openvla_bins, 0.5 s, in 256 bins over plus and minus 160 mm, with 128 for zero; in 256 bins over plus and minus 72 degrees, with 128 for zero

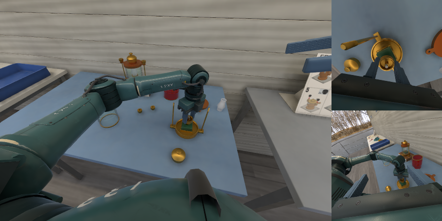R 250 -102 218, -86 -7 51, 46 -57 69, 110. L 104 35 547, -1 73 69, 79 -42 45, 39. Base. Head 13 44. Camera 488, 0 -72 -70

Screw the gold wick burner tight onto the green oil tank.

128 128 128 128 128 128 255 128 135 134 128 171 169 78 128 128 128 128 128
